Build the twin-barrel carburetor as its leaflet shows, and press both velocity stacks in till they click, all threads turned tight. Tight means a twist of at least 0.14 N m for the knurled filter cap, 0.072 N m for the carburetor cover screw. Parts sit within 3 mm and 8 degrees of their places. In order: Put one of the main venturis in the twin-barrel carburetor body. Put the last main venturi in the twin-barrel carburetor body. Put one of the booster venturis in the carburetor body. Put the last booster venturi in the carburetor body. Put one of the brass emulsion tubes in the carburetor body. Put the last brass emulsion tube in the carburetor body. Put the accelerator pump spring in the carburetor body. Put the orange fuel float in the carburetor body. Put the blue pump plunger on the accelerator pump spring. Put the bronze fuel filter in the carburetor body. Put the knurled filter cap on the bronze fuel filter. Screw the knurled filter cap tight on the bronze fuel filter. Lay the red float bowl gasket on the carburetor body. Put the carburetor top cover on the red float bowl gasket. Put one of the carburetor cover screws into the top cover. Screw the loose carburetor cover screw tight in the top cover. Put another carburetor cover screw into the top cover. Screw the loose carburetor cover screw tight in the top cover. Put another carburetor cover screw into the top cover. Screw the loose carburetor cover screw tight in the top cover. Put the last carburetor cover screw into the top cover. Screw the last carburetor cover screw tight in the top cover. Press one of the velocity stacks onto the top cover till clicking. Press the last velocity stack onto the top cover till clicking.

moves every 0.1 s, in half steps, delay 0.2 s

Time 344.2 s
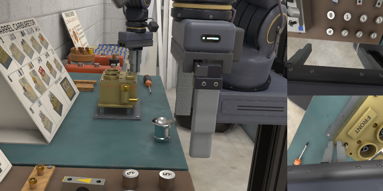C517 R495560503500600500413500451007e518436540 L516538333500600500497500600110e548436391

R501500502500606500500
R501500502500608500500
R501500502500606500500
R501500502501608502500
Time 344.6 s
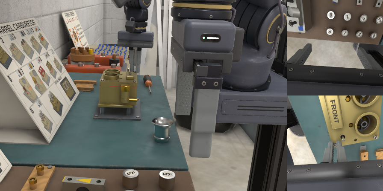C517 R495560503500600500404500529007e521434534 L516538333500600500497500600110e548436391

R501500502501606502500
R501500502500606500500
R501500502500606500500
R501500502500608500500
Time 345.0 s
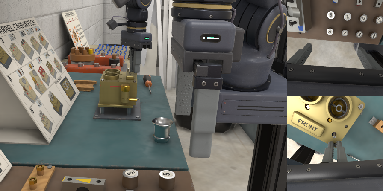C517 R495560503500600500457500590007e525432526 L516538333500600500497500600110e548436391

R501500502501606502500
R501500502501608502500
R501500502499608503500
R501500502498606501500
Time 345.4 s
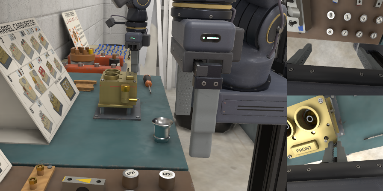C517 R495560503500600500538499593007e529432518 L516538333500600500497500600110e548436391

R501500502500606500500
R501500502500604500500
R501500502501606502500
R501500502501606502500
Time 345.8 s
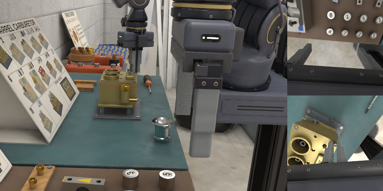C517 R495560503501600500593500536007e532433509 L516538333500600500497500600110e548436391

R501500502500608500500
R501500502500608500500
R501500502501606502500
R501500502501608502500
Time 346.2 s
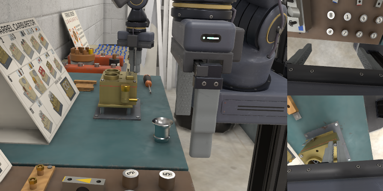C517 R495560503501600500590499456008e537435499 L516538333500600500497500600110e548436391

R502500504500608500500
R503500503500598500500
R503500503500564500500
hold
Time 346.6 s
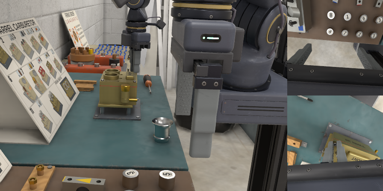C517 R495560503500600500531500405008e541440487 L516538333500600500497500600110e548436391

hold
hold
hold
R503500503500500500510
R503500503500500500507
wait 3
